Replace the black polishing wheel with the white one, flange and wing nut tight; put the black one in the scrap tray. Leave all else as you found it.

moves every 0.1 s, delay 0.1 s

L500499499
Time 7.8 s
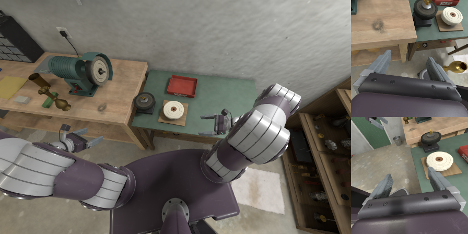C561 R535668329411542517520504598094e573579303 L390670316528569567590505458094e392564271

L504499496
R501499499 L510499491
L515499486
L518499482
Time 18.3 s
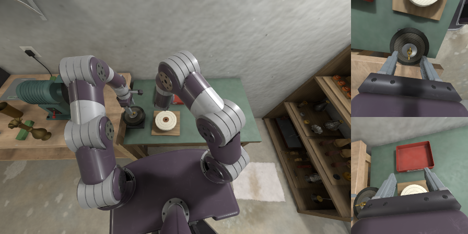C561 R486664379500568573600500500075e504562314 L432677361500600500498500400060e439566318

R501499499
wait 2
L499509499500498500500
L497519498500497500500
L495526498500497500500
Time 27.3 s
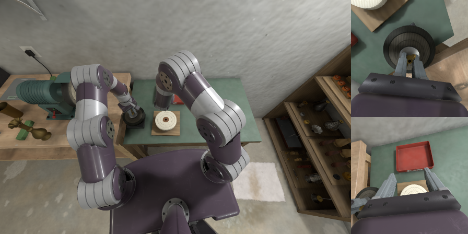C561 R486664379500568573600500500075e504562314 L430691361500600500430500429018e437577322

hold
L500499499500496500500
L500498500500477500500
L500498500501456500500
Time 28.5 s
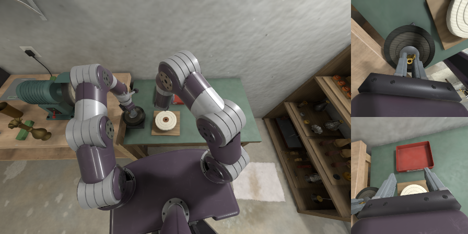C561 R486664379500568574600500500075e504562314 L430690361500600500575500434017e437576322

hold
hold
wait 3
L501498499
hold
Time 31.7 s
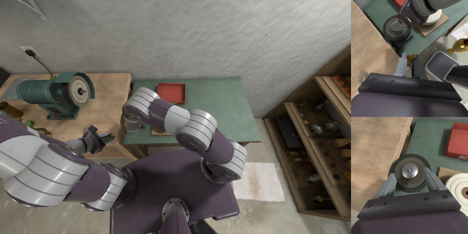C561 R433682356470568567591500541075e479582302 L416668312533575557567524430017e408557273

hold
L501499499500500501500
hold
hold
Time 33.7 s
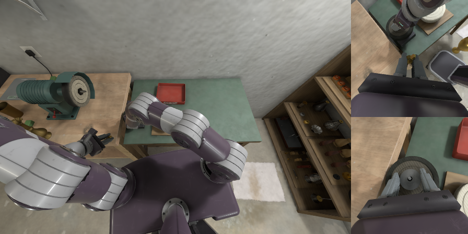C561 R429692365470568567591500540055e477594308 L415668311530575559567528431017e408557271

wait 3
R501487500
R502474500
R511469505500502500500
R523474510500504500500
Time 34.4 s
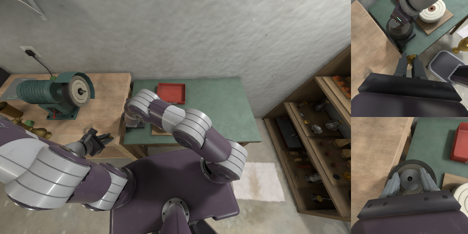C561 R429686365470568567591500540055e478590307 L415668311530575559567528431017e408557271

R536485517500505500500
R545498522501507500500
R549506524501508500500
R551509524500508500500
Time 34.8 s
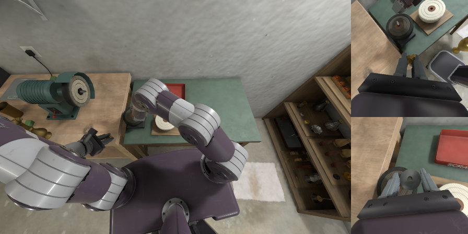C561 R444682373476568569595500533055e484582311 L415668311530575559567528431017e408557271

R550508523500508500500e517503522 Le500500500
R549509523500508500500e518505522
R549509523501509500500e519506521
R550509523501508500500
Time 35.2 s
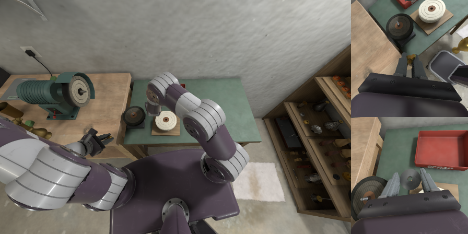C561 R465687383483568571598501522055e493584320 L414668311530575559567528431017e408557271

R550508523500508499500
R550509523500508499500
R549508523500508500500
R549509522500508500500
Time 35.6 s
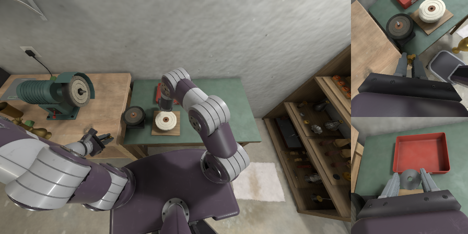C561 R486691394492568573599500510055e502587329 L414668311530575559567528431017e408557271

R549508522501508500500
R549508523501508500500
R548508523500508500500
R548508523500508500500
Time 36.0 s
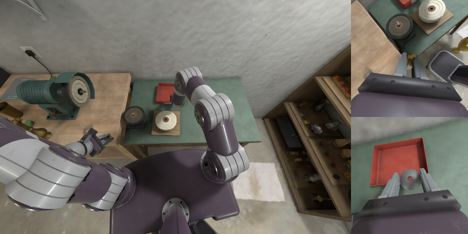C561 R509696405502568573600500498055e517593338 L414668311530575559567528431017e408558271

R548508522501508500500
R548509522501508500500
R549509523500508500500
R548508523500508500500
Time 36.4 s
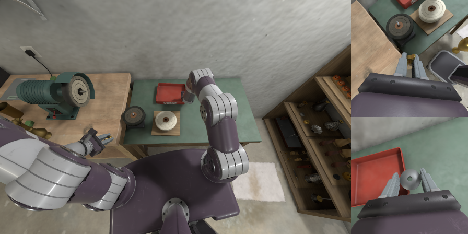C561 R527701414509568572599500487055e526598342 L414668311530575559567528431017e408557271

R546511522501507499500
R542516520501507499500
R530523513501505500500
R515527506
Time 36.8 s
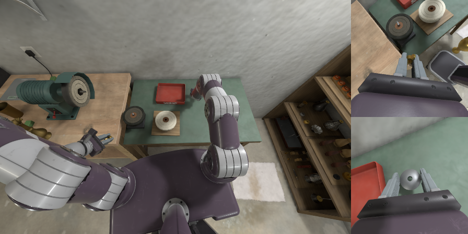C561 R546707423517568571597500477055e537607345 L414668311529575559567528431017e408557271

R504522501500501500500
R500514499
R499506499
R499504499501500500520
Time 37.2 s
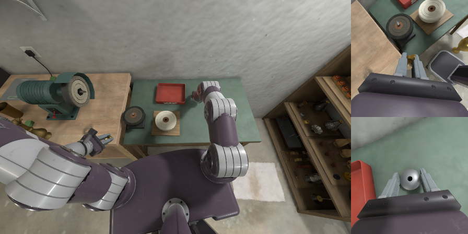C561 R549716424518569571597500475055e539618345 L414668311530575559567528431017e408557270

hold
hold
R500500499
hold
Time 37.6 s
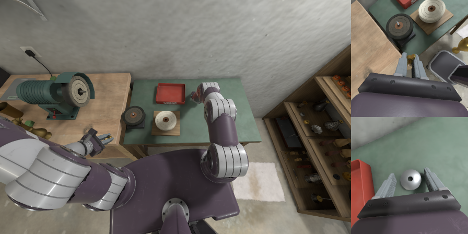C561 R548717424518568571597500475075e539619345 L414668311530575559567528431017e408558271

hold
hold
R499488492
R496477483500499499475
R490470473503496497500
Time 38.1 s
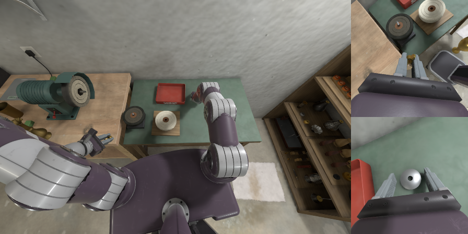C561 R548716423518568571597500476075e539617345 L414668311530575559567528431017e408557270

R483470466505493493500
R479474462507491491500e482473494 Le501500500
R476478462508489489500
R475483465509488488500
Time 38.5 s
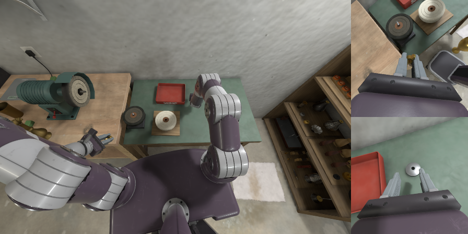C561 R542704410517562577598493484050e534603343 L414669311530575559567528431017e408558271

R475486467510488488500
R476488470510488488500
R476490473510488488500
R475491475510488488500
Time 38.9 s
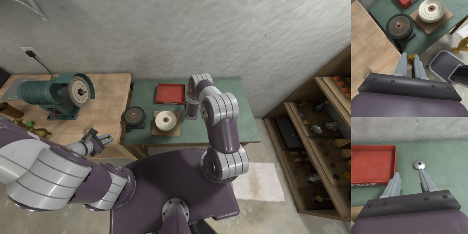C561 R531698396512548587597477499050e525602339 L414669311530575559567528431017e408558271

R475492476510488488500
R475493477510488488500
R475494477510488489500
R475495478509488489500
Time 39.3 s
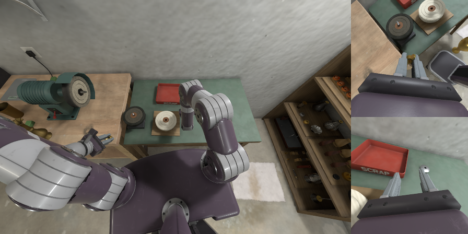C561 R520695386504534594591459511050e516607334 L414669311530575559567528431017e408558271

R475495478510488488500
R475495479510488488500
R475496479510487488500
R475496480510487488500
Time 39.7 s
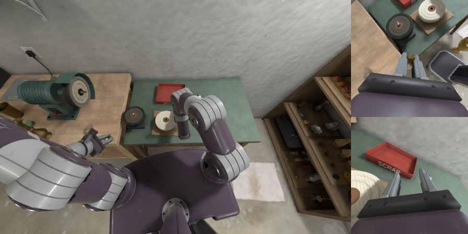C561 R509693377493522597580443519050e508613328 L414669311530575559567528431017e408558271

R475497479509488489500
R474497479509488489500
R474497479510488489500
R474497480510488489500
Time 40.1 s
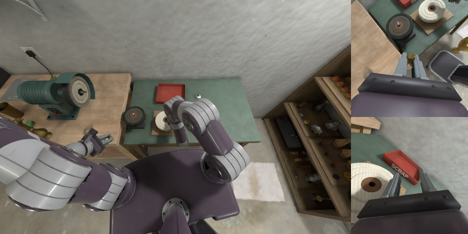C561 R497692368478511597564427523050e501618322 L414669311530575559567528431017e408558271

R473498480509487489500
R473499480509487488500
R472499481509487488500
R471501481509487489500
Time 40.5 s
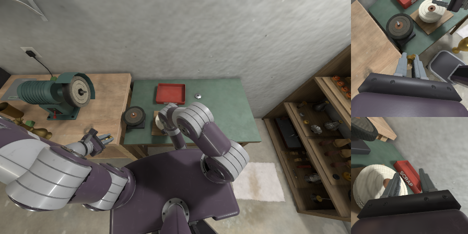C561 R485691360463503593546414522050e496623316 L414669311530575559567528431017e408558271

R470502481509488489500
R469503483509488489500e488508492
R468504484509487488500
R466507486509487488500 Le495500501
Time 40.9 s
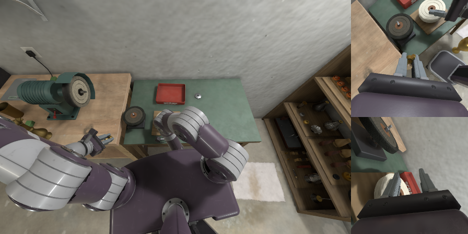C561 R472692352448499585527405516050e491626311 L414669311529575559567528431017e409558271

R463509488509487489500
R464512489508488489500
R467512491507489490500
R475508493505492492500
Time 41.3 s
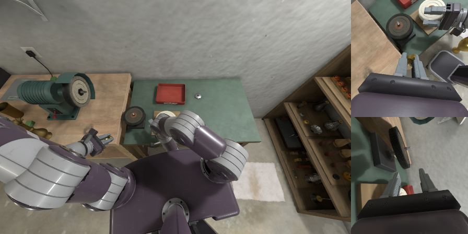C561 R457696347434498575509401505050e488630308 L414669311530575559567528431017e408558271

R484505495503495495500
R492503497501497497500
R497501499500498499500
hold
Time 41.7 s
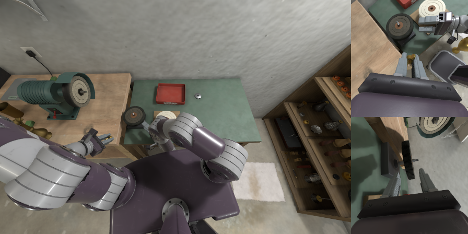C561 R449699345428500570500400500050e486631307 L414669311530575559567528431017e408558272

hold
R501499499
hold
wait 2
R494498504
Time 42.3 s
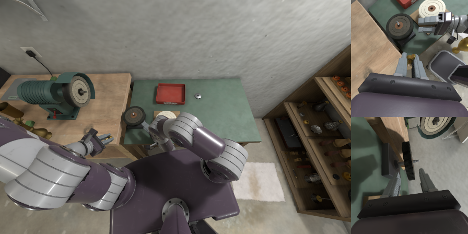C561 R448699345428500569500400500050e486631307 L414669311530575559567528431017e408558272

R488497510
R484497514
R484498515
R486499513
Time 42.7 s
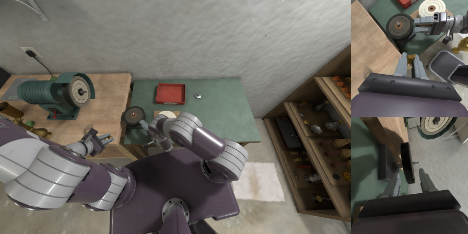C561 R444698349428500569500400500050e486630309 L414669311530575559567528431017e408558272

R491499509
R496499504
hold
hold
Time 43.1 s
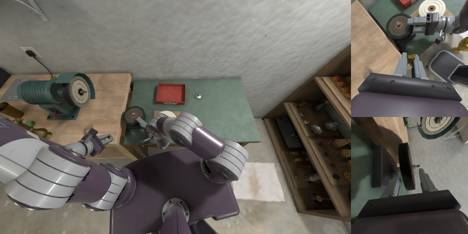C561 R439698353428500569500400500050e486630310 L414669311530575559567528431017e408558271

R501498499500500500460
R501499500500500500460
R501499500500500500460
hold
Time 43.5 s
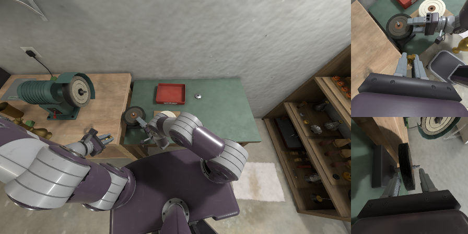C561 R439698353428500569500400500050e485630310 L414669311530575559567528431017e408558271

R501499499500500500460
R501499499501500500476
hold
R501498499500500500500
